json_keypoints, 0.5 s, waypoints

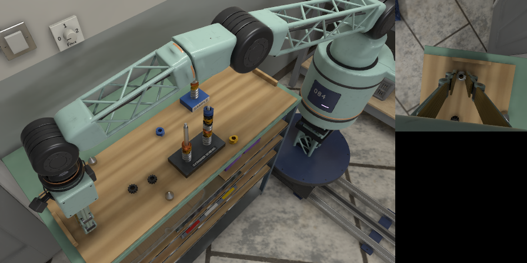R 1156 -165 37, 10 -1 -99, -2 -100 1, 28. Camera 1145 269 858, -42 -43 -80, -72 69 0
{"arm": {"points": [1143.8, -163.8, 156.7, 1156.5, -140.7, 37.1, 1155.7, -188.9, 37.5]}}

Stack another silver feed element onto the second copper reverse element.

{"arm": {"points": [1034.0, -148.8, 267.0, 1050.2, -131.0, 147.7, 1042.4, -170.7, 147.5]}}
